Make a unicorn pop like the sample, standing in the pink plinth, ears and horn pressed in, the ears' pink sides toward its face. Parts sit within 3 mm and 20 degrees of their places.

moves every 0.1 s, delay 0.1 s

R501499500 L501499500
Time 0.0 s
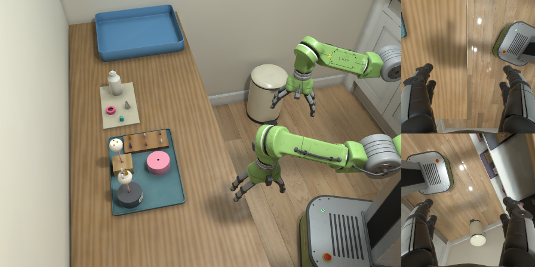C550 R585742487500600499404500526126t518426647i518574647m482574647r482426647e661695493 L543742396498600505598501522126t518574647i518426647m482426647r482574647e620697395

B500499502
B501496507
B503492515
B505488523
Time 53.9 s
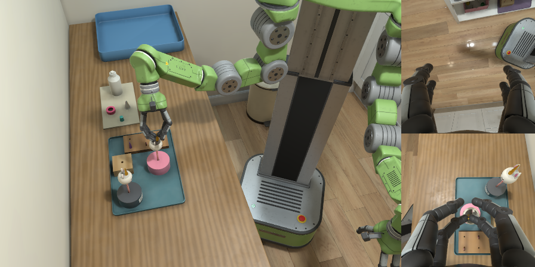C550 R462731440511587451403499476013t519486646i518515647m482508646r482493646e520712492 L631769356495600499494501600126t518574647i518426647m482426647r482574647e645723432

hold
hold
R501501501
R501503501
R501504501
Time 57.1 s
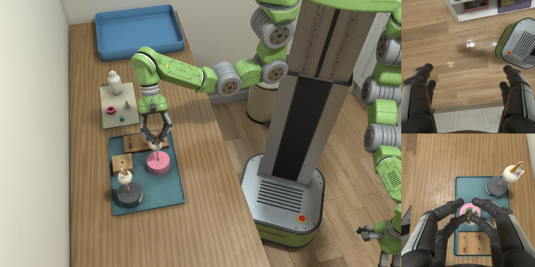C550 R462733440511587451403499477015t519485646i518515647m482510647r482490647e520714492 L631769356495600499494501600126t518574647i518426647m482426647r482574647e645723432

R499482506499500500500t500492500i500508500m500512500r500488500
R497478510498500500500t500487500i500513500m500517501r500482501
R492476519496500499500t500484500i500516500m500521501r500479501
R487478527495500499500t500482500i500518500m500520500r500479500
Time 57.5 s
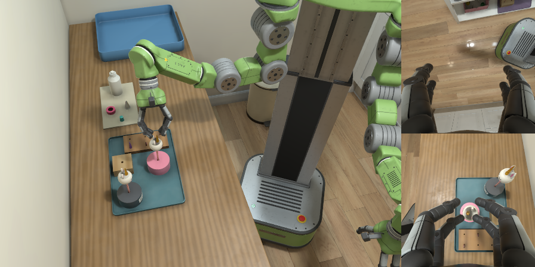C550 R461726442511586450403499477031t519476647i518523647m482519646r482481647e519709493 L631769356495600499494501600126t518574647i518426647m482426647r482574647e645723432

R486482528495500499500t500485500i500516500m500517500r500483500
R488486525496500499500t500492500i500510500
R491489517t500497500
R495492510m500503500
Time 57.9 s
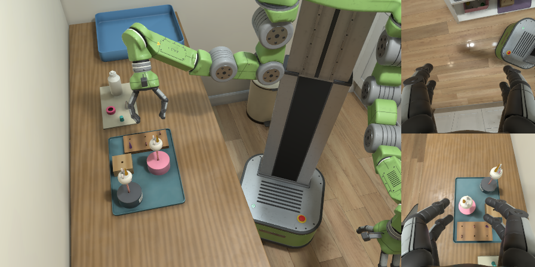C550 R455719452513582444403499477068t519458647i518542647m482540647r482460647e516700498 L631769356495600498494501600126t518574647i518426647m482426647r482574647e645723432

R499495505
hold
hold
hold
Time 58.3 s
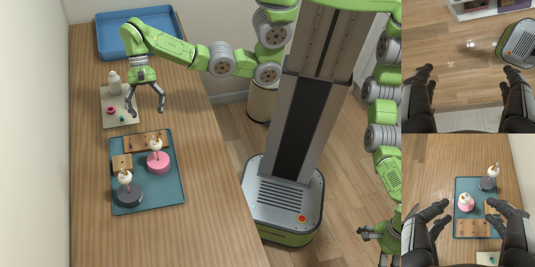C550 R454717455513582444403499477069t519457647i518543647m482543647r482458647e515697499 L631769356495600499494501600126t518574647i518426647m482426647r482574647e645723432

hold
hold
R501499500
hold
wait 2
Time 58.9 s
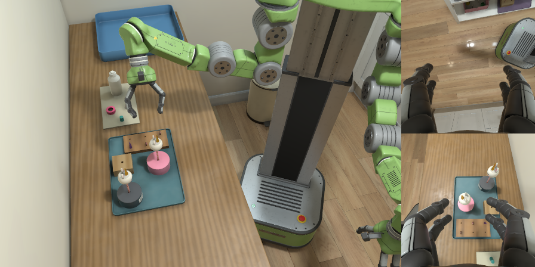C550 R453717454513582444403499477069t519457647i518543647m482543647r482458647e515697499 L631769356495600499494501600126t518574647i518426647m482426647r482574647e645723432

hold
hold
hold
hold
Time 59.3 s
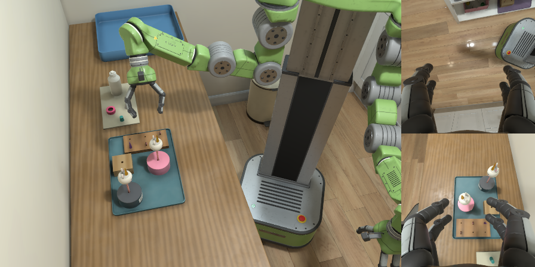C550 R453717455513582444403499477069t519457647i518543647m482543647r482458647e515697499 L631769356495600499494501600126t518574647i518426647m482426647r482574647e645723432

hold
hold
hold
hold
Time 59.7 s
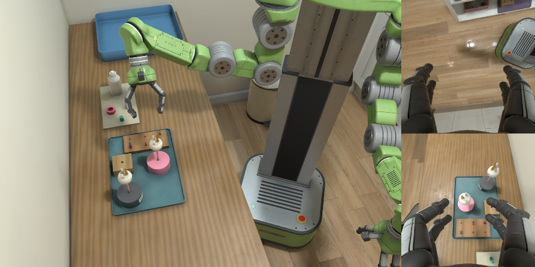C550 R453717455513582444403499477069t519457647i518543647m482543647r482458647e515697499 L631769356495600499494501600126t518574647i518426647m482426647r482574647e645723432

done
